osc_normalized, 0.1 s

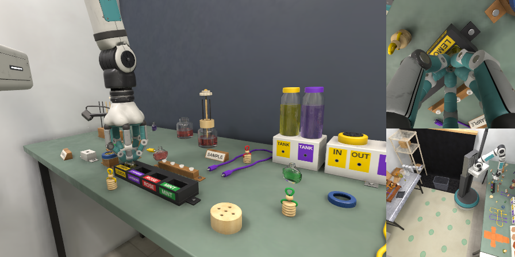R 352 228 56, 0 0 -100, 95 32 0, 10, tips 0 -13 146, 12 -4 146, 8 11 146, -8 10 146, -13 -4 146. Base. Camera 349 -372 249, 30 93 -21, 95 -31 -5

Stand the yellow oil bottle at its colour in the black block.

[0.000, 0.000, 0.000, 0.000, 0.000, 0.000, 1.00, 0.000, -0.009, 0.002, 0.008, -0.001, 0.001, 0.013, 0.013, 0.006, -0.012, 0.013, 0.007, -0.008, -0.006, 0.007, 0.000, 0.000, 0.000]
